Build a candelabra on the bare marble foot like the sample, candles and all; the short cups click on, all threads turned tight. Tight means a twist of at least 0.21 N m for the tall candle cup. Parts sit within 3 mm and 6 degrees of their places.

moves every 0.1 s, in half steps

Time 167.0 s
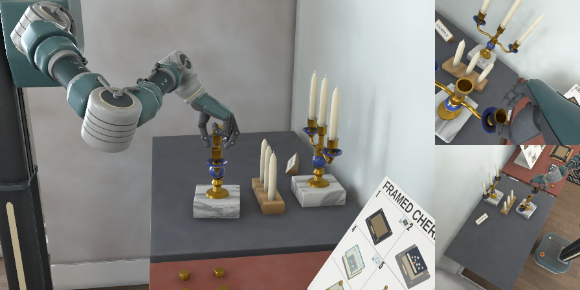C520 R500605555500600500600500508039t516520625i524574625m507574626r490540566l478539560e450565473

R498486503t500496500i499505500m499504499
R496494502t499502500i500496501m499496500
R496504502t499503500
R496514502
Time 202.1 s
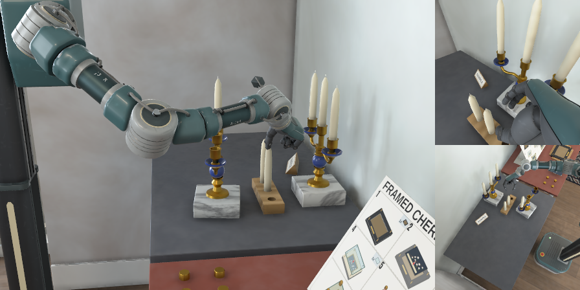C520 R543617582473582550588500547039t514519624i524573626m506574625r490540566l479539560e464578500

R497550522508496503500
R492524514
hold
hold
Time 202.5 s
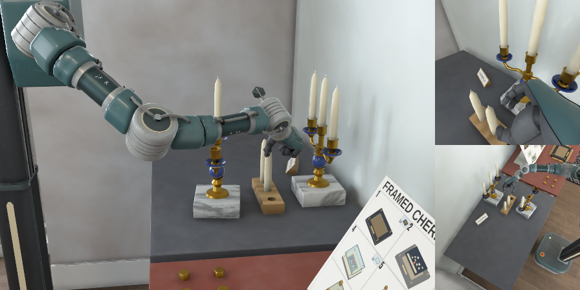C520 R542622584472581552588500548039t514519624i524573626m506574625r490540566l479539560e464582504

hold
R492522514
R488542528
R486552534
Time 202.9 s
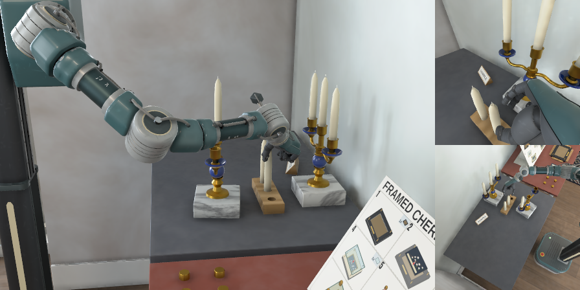C520 R541626586472581551588500548039t514519624i524573626m506574625r490540566l479539560e463584506

R488544531
R487538525
R486528520
R492514511
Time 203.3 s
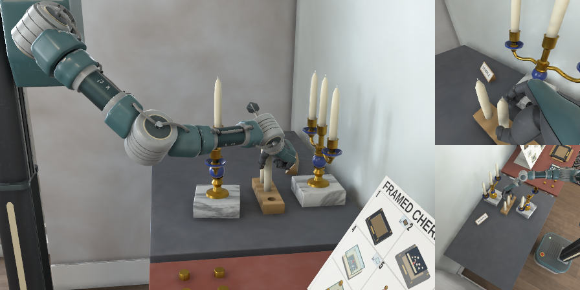C520 R539635592472581551588500548039t514519624i524573626m506574625r490540566l479539560e462587510

hold
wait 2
Rt501505501i500494500m500496501
R496498499
Ri500494500m500495500
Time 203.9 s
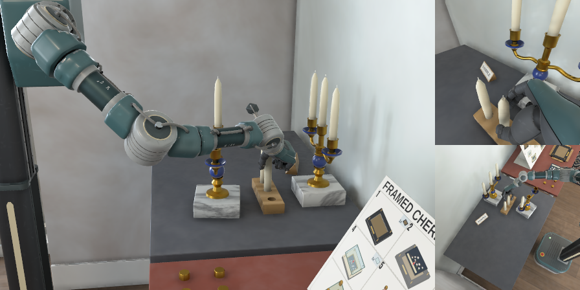C520 R539635592472581551588500547032t515523625i524569626m506571626r490540566l479539560e462587510

R497500500t500506500i500494500m500494500
Rt500506500i500494500m500494500
Rt500506500i500494500m500494500
Rt500506500i500494500m500494500
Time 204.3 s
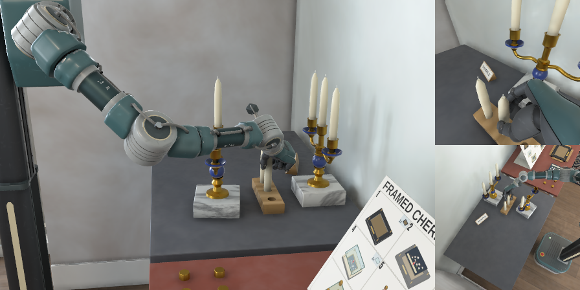C520 R539635592472581551588500547019t515529625i524562626m506564626r490540566l479539560e462588510

Rt500506500i500494500m500494500
Rt500501499i500497499m500494499
Rt500505499i499497499m500498499
Rt501511497i499495498m500497498r500500498l500500499
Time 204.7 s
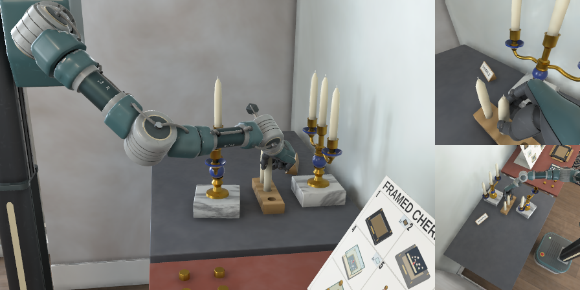C520 R539635592472581551588500547014t515530625i524559626m506559626r490540566l479539560e462588510

Rt502517495i499493498m500495497r500500497l500500497
Rt502518494i499492497m500493497
Ri498491497r500500497l501500497
R496498502t502515495m499492496r500500497l501501498
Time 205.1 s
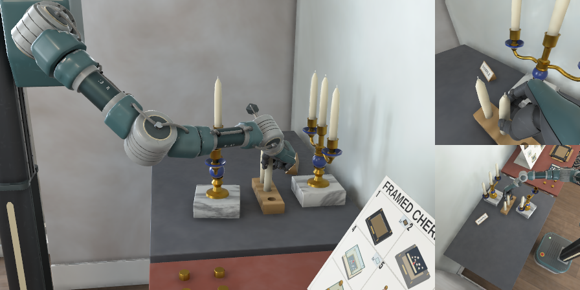C520 R539635592472581551588500547012t515533624i524559626m507561626r490540563l479539557e462588510

Rr500500497l501501498
R496496502r500500497l500500498
R497482500
R499462502t502516495m500492497r500500497l500500498
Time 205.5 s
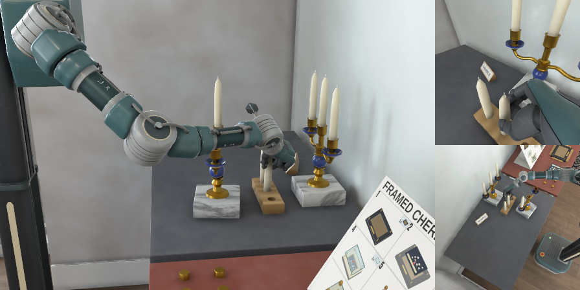C520 R539635592472581551588500547012t515532624i524559626m506560625r491540560l479540554e462587510

R499432502500502500500
R497410500500504500500e513468470
R493396500500508500500r499501499l500501498e512462462
R486394495498514499500
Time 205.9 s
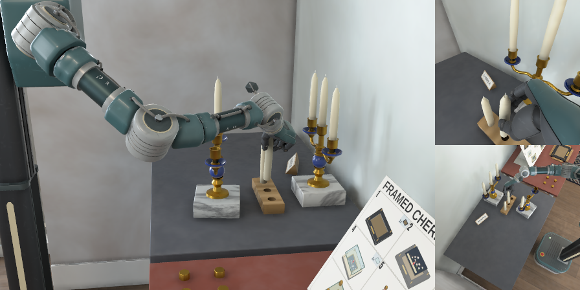C520 R539620591473581552589500546012t514532624i524559626m506560626r491540558l479540553e464582504

R476394493498518499500
R466398489500518497500t503516495r500501499l500501499
R451410483500520500500
R437420475500522500500
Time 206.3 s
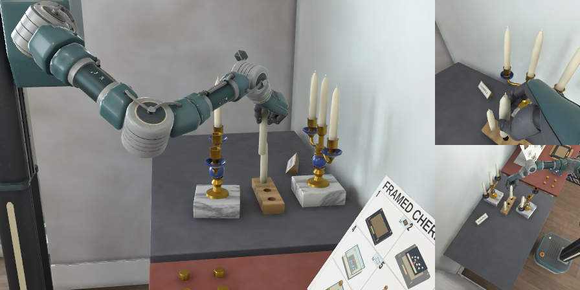C520 R532597589482582555594499533012t515532624i524559626m506560626r490541557l478542551e462576494

R423430471500522500500r500502499
R415436468500520500500
R413438468500520500500
R414438469498520499500
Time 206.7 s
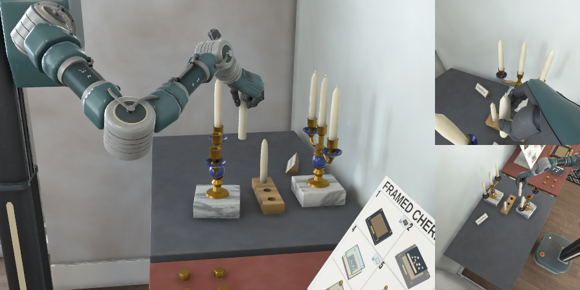C520 R516584582491582557598499518012t515532624i524559626m506560626r490543556l478542551e455572482

R417440471497516500500e475468456
R424446476499512502500
R445466488500508500500
R468492500
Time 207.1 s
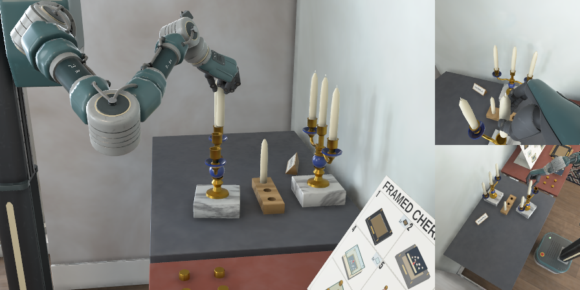C520 R501573576497582557600498508012t515532624i524559626m506560626r490543556l478542551e451567475

R484514509
R490522510500500503500
R493516507
R495506504
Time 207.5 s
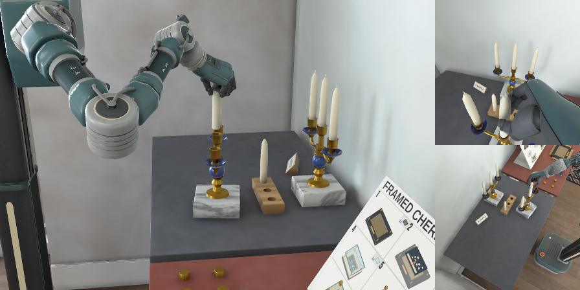C520 R499577577496582557600499507012t515532624i524559626m506560626r490543556l478542551e450569475

hold
hold
R500506503498500499500
R502512504
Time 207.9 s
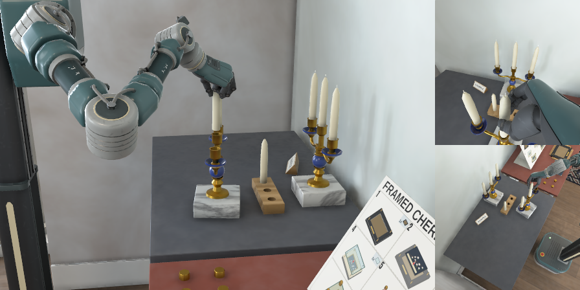C520 R500578577497582556600499507012t515532624i524559626m506560626r490543556l478542551e450569475

R500516503
R499514502
R499514502
R499514502
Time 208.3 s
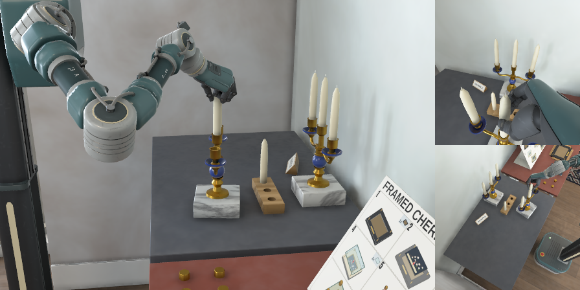C520 R500581577497582556600499507012t515532624i524559626m506560626r490543556l478542551e449570475

R496510502
R496504502
hold
hold
R496506502500500497500
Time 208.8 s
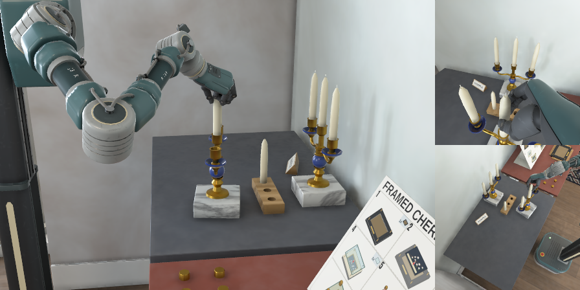C520 R500582577497582556600499507012t515532624i524559626m506560626r490543556l478542551e448571475

R495516504
R493520503
R495520504498500499500
hold
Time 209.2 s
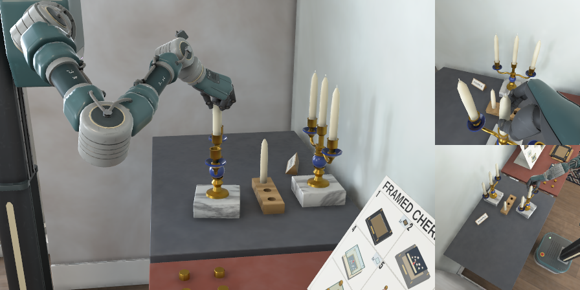C520 R500586578498583556600497507012t515532624i524559626m506560626r490543556l478542551e446572475

R498504503
hold
hold
Rt502508498i499496499m500496498
Rt499500500i500499500m500499500
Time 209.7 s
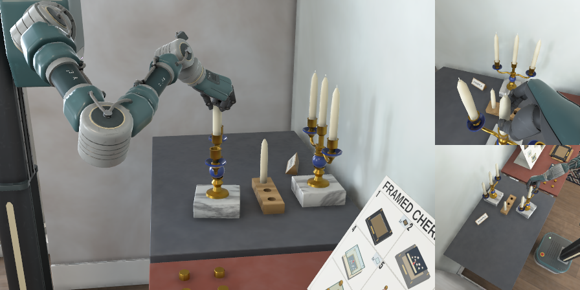C520 R500586578498583556600497507013t515532625i524559626m506560626r490543556l478542551e446573475

Rt500499500i500501500m500501500
R497496500t500499500i500501500m500502500
R499484492t500498500i500502500m500503500
R501470481t500498500i500503500m500503500
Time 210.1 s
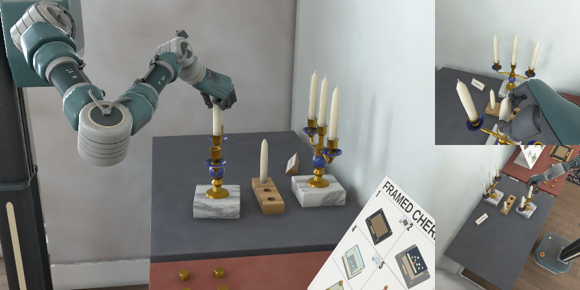C520 R500584576498583556600497507017t515530625i524561626m506563626r490543556l478542551e446572474

R509464470500498500500t500493500i500510500m500508500r500499504l500499503
R522468462500496500500t500490500i500513500m500511500
R549488458502490501500r500498507l501498506
R572512460500484503500i500505499l500499503
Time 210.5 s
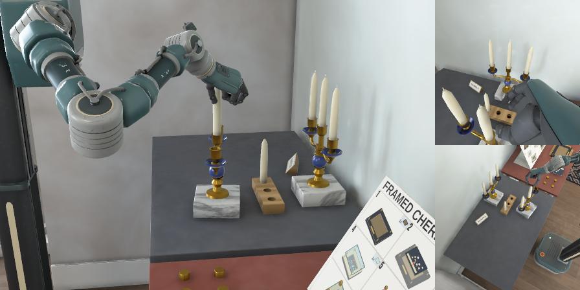C520 R507580568495583556599498512038t514520625i524574626m506574626r490541562l479540555e444566469

R588536469500480503500r500501503
R591550481502476501500t501500500r500500502l500500502
R590558497502474501500r500500502
R587560512500472500500r500499503
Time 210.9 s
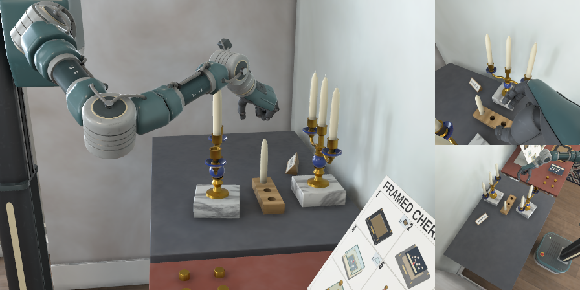C520 R526590565484582555596499529039t515520625i524574625m506574626r490541565l478540558e449568474

R577562532500472500500r500499501l500500502
R568562550500472500500r500499501
R554562569500470500500
R545558583500472500500l501499501
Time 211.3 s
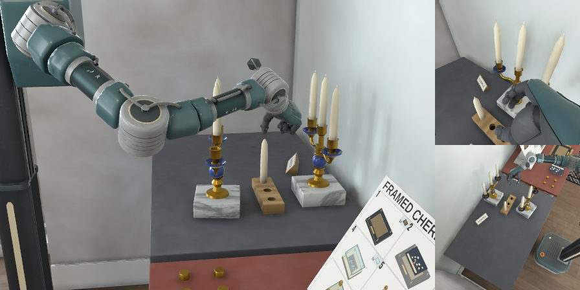C520 R540603576472581551587499549039t515520625i524574625m506574626r490540566l478540559e461574491

R533558589500474500500
R523556589500476500500
R511558586500480500500
R499558578500484500500
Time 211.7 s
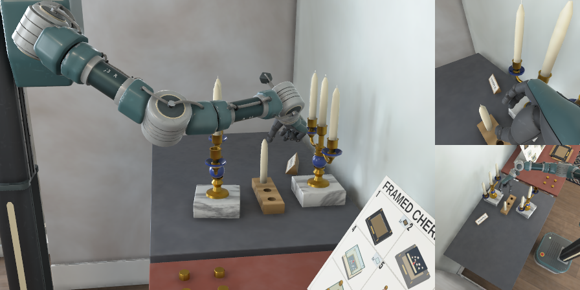C520 R544615594463581546578500562039t515520625i524574625m506574626r490540566l479539560e471577513

R490550556498490499500
R486538537
R489522516
R494508505500500500500
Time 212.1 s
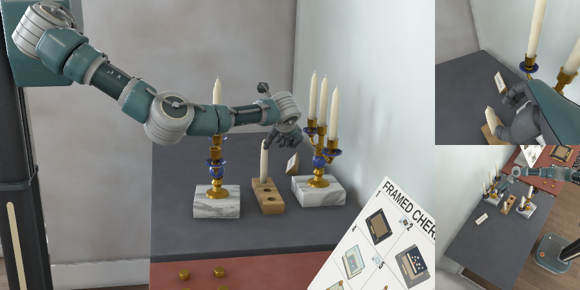C520 R542622600462581545576500565039t515520625i524574625m506574626r490540566l479539560e471579521

hold
hold
hold
R488518514e500502507
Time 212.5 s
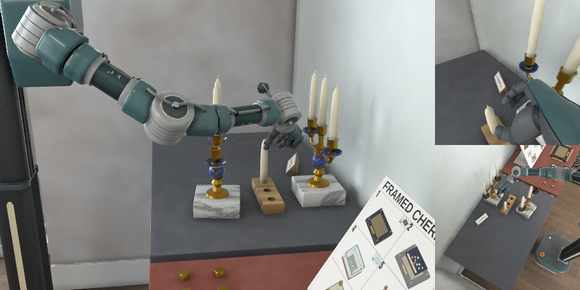C520 R542622600462581545576500565039t515520625i524574625m506574626r490540566l479539560e471579521

R480540525e495512514
R478550528
R481544528
R484534523
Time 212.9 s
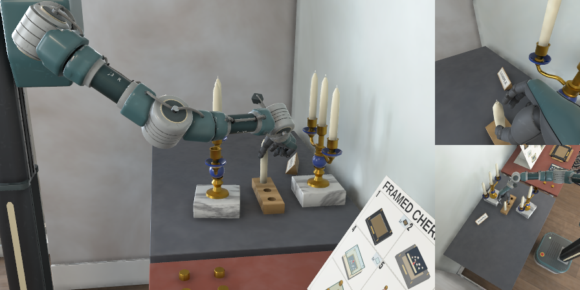C520 R539632606462581545576500565039t515520625i524574625m506574626r490540566l479539560e470582524

R483528517
R489516509
R494506505
hold
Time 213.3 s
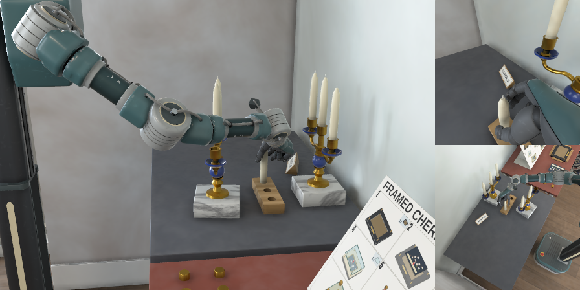C520 R537635607462581545576500565039t515520625i524574625m506574626r490540566l479539560e469584526

hold
R497498500t500502499m500498499
R497496498t500506499i500496500m500494499
Rt500505500
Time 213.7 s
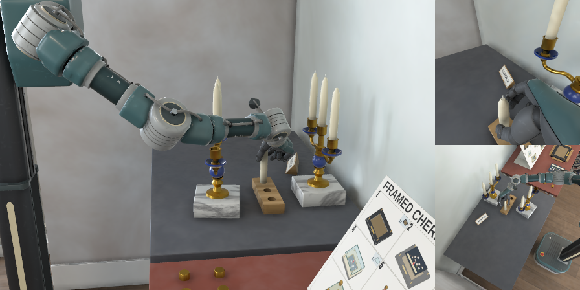C520 R537635607462581545576500565033t515523624i524572625m506571625r490540566l479539560e469584526

R497498500i500496500m500495500
Rt500503500i500496500m500496500
Rt500504500i500496500m500496500
Rt500504500i500496500m500496500
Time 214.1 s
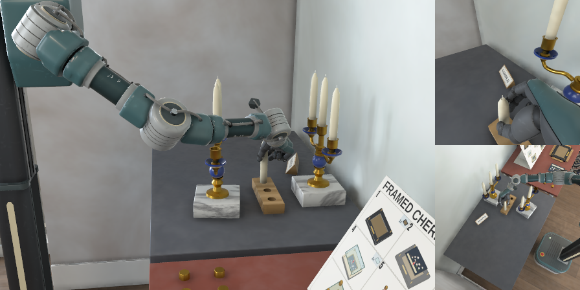C520 R537635607462581545576500565024t516527624i524567625m506565625r490540566l479539560e469584526

Rt500504500i500496500m500496500
Rt499504500i500496500m500496500
Rt499504500i500496500m500496500
Rt500504500i500496500m500496500
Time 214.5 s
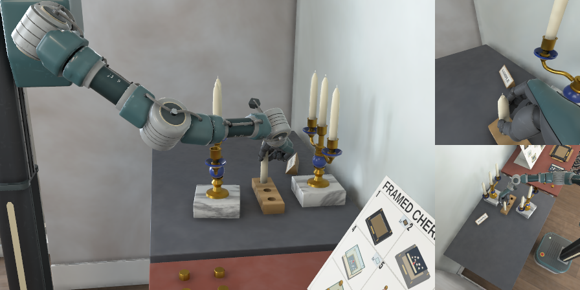C520 R537635607462581545576500565016t515531625i524563625m506562625r490540566l479539560e469584526

Rt500499500i500496500m500501500
Ri500495500m500501500
Rt500507498i499499499m500497499l500500499
Rt501514497i499498499m500494498r500500497l500500498
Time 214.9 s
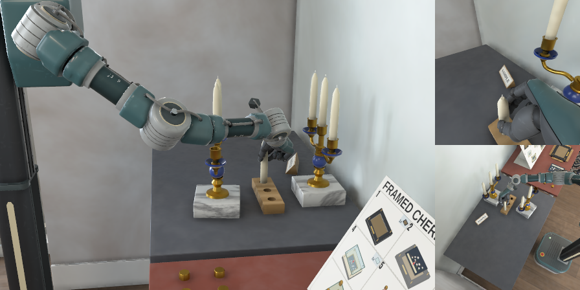C520 R537635607462581545576500565015t515531624i524561625m506561625r490540566l479539559e469584526

Rt501512497i499499499m500495498l501500497
Ri499496499m500495498r500500497
R496500499m500493497r500500497l501501497
Rr500500497
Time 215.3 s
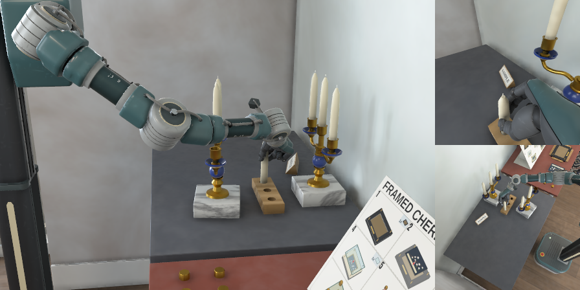C520 R537635607462581545576500565014t515533624i524561625m507562625r491540562l479539556e469584525

Rr500500497l500500498
Rr500500497l500500498
hold
R498490503r500501497l500501498
R498474503
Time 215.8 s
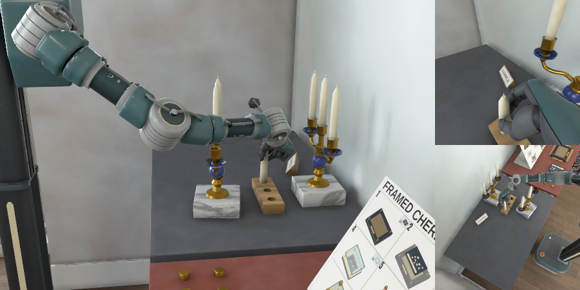C520 R537635607462581545576500565014t515532624i524561625m507561625r491540558l479540553e469584525

R496450499
R492428494500502500500r499501499l500501499
R483416479500508500500
R470414459500512500500t502511497i499495498m499493497r499501499l500501499e488480416
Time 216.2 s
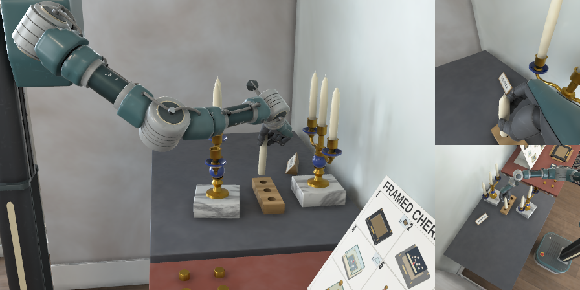C520 R535619604464581546579500562014t515533624i524561625m507561625r490541557l478541552e469582517

R457422443500518500500t502512496m499492497r500502499
R451426434500522500500t502514496i499494498
R448432432500524500500
R446432431500526500500m500491496
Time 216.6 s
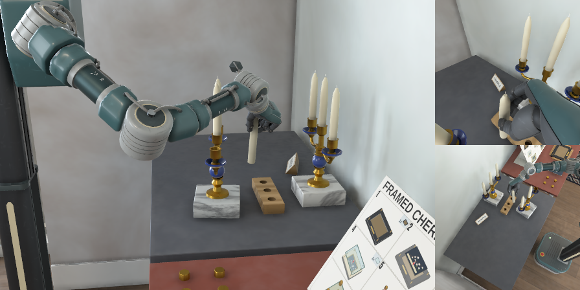C520 R526605589472581551587500549013t515533624i524561625m506561626r490543556l478542551e462578496

R444434429500528503500t502513496
R446434428500528503500
R446434428499528502500
R446432431500528500500
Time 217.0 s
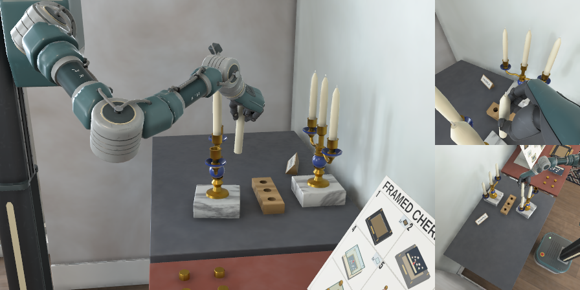C520 R516593576481581555595501532013t515533624i524561625m507561626r490543556l478542551e451572478

R446432431502526501500
R446434431502524501500
R444438429499522502500
R444444429499520502500
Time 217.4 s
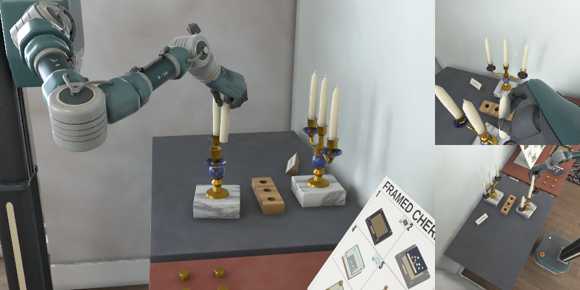C520 R504578559492581558599501513013t515533624i524561625m507561626r490543556l478542551e438561464

R451462444500514500500
R466486469
R481506489500502500500
R492518501t501510497i499495498m499492496
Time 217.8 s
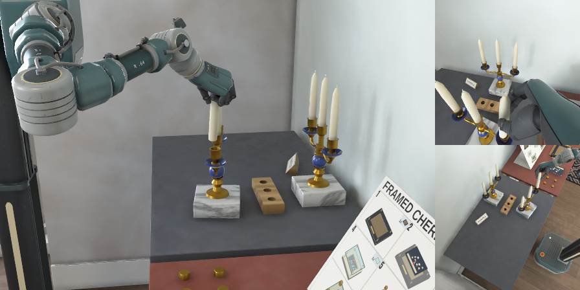C520 R498576553495581559600501508013t515533624i524561625m507561626r490543556l478542551e428551456

R495518504t501508498i499496499m499493497
hold
R496502502
hold
hold
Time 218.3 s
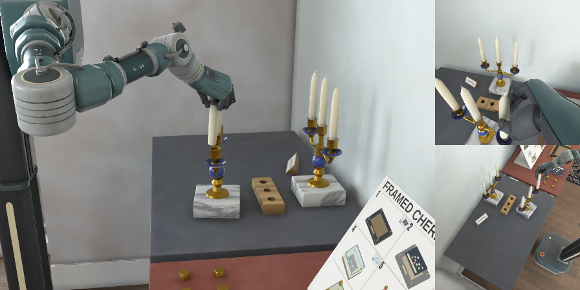C520 R498578553495581559600501508014t515532624i523561625m506561625r490543556l478542551e427551456

hold
hold
R499498504
hold
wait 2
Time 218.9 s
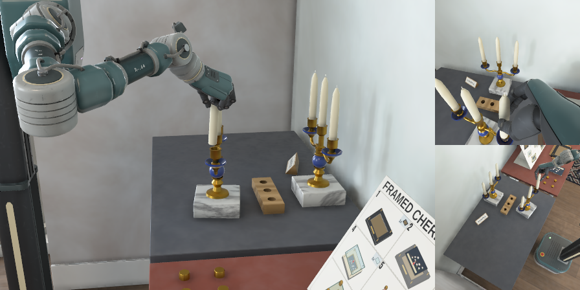C520 R498578553495581559600501508014t515532624i523561625m506561625r490543556l478542551e427552456

R500506503499500494500
R500512503500500490500t500509498i500496499
R499514504
R498512503500500497500
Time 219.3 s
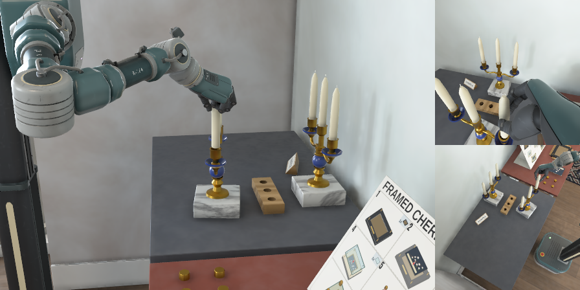C520 R499581553498581559600496508014t515532625i524561625m506561625r490543556l478542551e426552456

R498514503
R496516502
R496512502
hold
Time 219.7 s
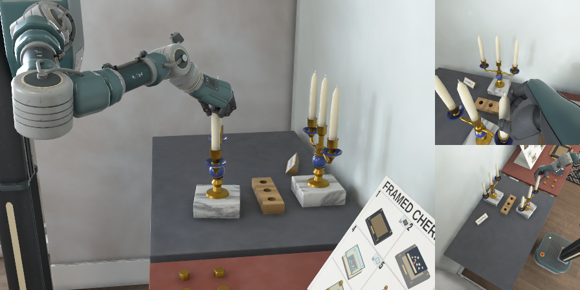C520 R499583553498581559600496508014t515532625i524561625m506561625r490543556l478542551e426553456

hold
R498498503
R498500503
R498506503
R498516503498500499500
R498520503
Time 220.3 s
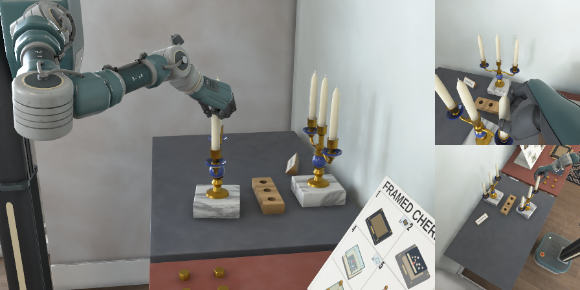C520 R499585553499581558600496508014t515532625i524561625m506561625r490543556l478542551e426553456

R496520502
hold
hold
R499500502
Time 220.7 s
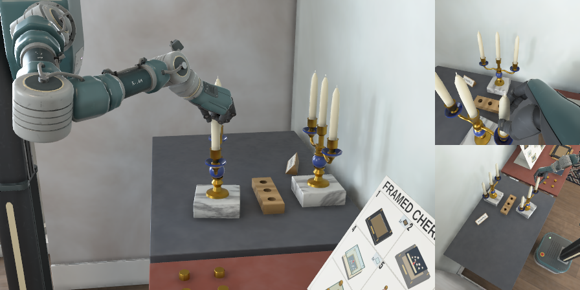C520 R499587553499581558600496508014t515532625i524561625m506561625r490543556l478542551e425554456

hold
Rt500507498i500497499m500495498
R498500503499500502500t500502499i500499499m500498499
Rt500499500i500501500m500501500
Rt500499500i500502500m500502500
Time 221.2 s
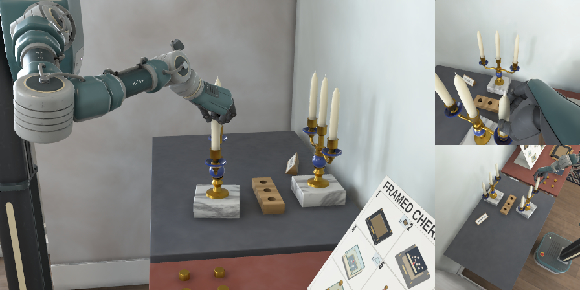C520 R499588553498582558600497508016t515531625i524562625m506562625r490543556l478542551e426554457

R497498500t500498500i500502500m500503500
R497486493t500498500i500503500m500503500
R497470483t500494500i500505500m500505500r500499501l500499501
R499448467t500491500i500509500m500509500r500497503l500498504
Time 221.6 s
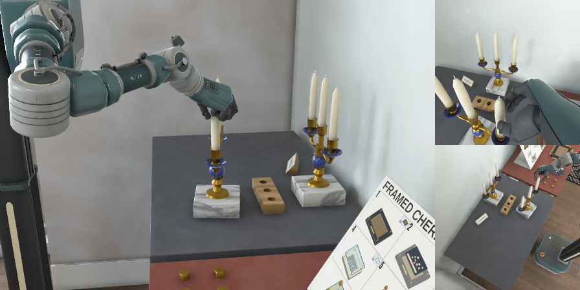C520 R499584551498582558600497508024t515527625i524566625m506566625r490542557l478541552e425552455

R498430457r500498506l500499503
R500416454r500499504l501499505
R499410456i499502500r500500503l501499504
R499410460r500500502l501499504
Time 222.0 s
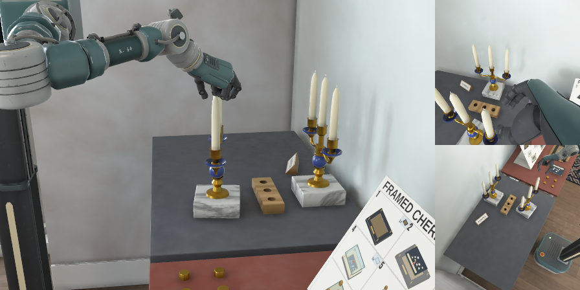C520 R499569542499582558600497507036t515521625i524573625m506573625r490540562l479539557e418539452

R499416463r500500502l500500502
R501432471r500500502l500500502
R499450480r500500502
R499474492r500500502
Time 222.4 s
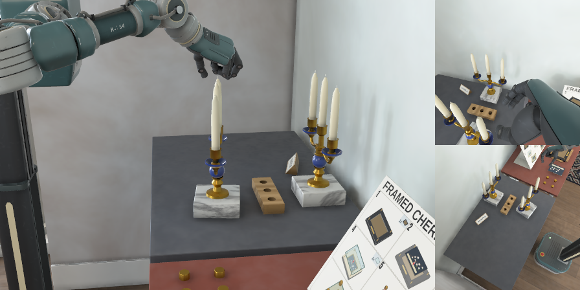C520 R499554534499582558600496508037t515521625i523573625m506573625r490540565l479539560e414533451

Rr500500502
hold
hold
hold
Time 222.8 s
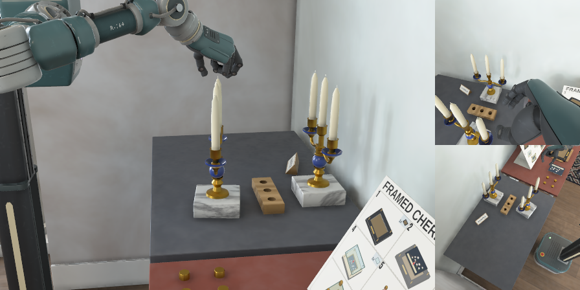C520 R499554534498582558600496508037t515521625i523573625m506573625r490540566l479539560e414533451

hold
hold
R498498503
